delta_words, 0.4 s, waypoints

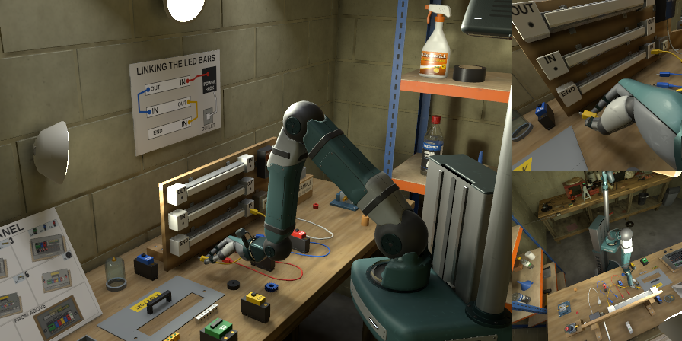R -132 767 1397, -86 51 -6, -7 0 100, 1, tips 17 35 124, 16 59 125, 7 45 63. Base. Camera 822, 0 33 94, 100 0 0

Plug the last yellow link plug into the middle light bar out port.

R right 31 up 73 away 46 tipnear 5 cw 7 tipright 3 close 1t502515495i503484494m500500501 B500500501
